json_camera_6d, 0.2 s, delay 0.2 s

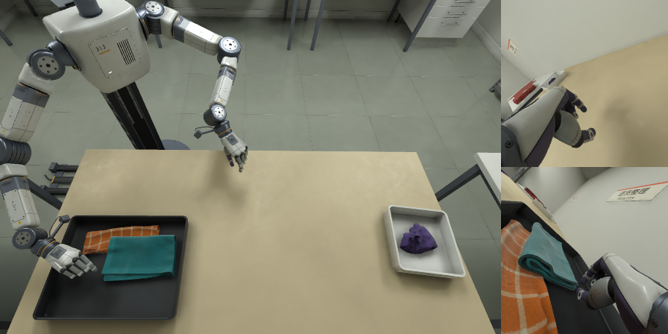R -549 355 883, 51 73 46, 77 -14 -63, 1, tips 15 35 123, 16 59 124, 6 43 72, -10 40 64, -21 39 58. L -59 -2 1046, 10 75 65, -69 -43 59, 22, tips 15 -21 124, 15 -73 125, 7 -43 74, -10 -40 66, -21 -39 60. Base. Camera 992, 2 -54 -84
{"right": {"position": [-0.549, 0.355, 0.883], "rotation": [0.390, -0.671, 0.631, 0.766, -0.144, -0.627], "gripper": 0.001, "thumb": [0.015, 0.035, 0.123], "index": [0.016, 0.059, 0.124], "middle": [0.006, 0.043, 0.072], "ring": [-0.010, 0.040, 0.064], "little": [-0.021, 0.039, 0.058]}, "left": {"position": [-0.059, -0.002, 1.046], "rotation": [-0.719, 0.507, -0.476, -0.688, -0.425, 0.588], "gripper": 0.022, "thumb": [0.015, -0.021, 0.124], "index": [0.015, -0.073, 0.125], "middle": [0.007, -0.043, 0.074], "ring": [-0.010, -0.040, 0.066], "little": [-0.021, -0.039, 0.060]}, "base": [0.000, 0.000, 0.000]}

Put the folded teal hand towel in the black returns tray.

{"right": {"position": [-0.535, 0.359, 0.892], "rotation": [0.391, -0.671, 0.630, 0.766, -0.143, -0.627], "gripper": 0.010, "thumb": [0.015, 0.029, 0.124], "index": [0.015, 0.064, 0.125], "middle": [0.006, 0.043, 0.074], "ring": [-0.010, 0.040, 0.065], "little": [-0.021, 0.039, 0.059]}, "left": {"position": [-0.058, -0.002, 1.046], "rotation": [-0.719, 0.506, -0.476, -0.688, -0.426, 0.588], "gripper": 0.022, "thumb": [0.015, -0.021, 0.124], "index": [0.015, -0.072, 0.125], "middle": [0.006, -0.043, 0.074], "ring": [-0.010, -0.040, 0.066], "little": [-0.021, -0.039, 0.060]}, "base": [0.000, 0.000, 0.000]}
